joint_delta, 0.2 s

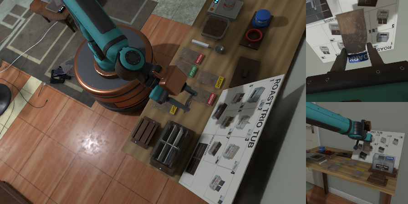R joints -9 -4 113 70 24 -79, 769 210 998, 75 50 -44, -55 83 1, 48. Camera 984 97 1640, -39 1 -92, 45 87 -18

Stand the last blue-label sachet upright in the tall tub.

R564535485674548307499
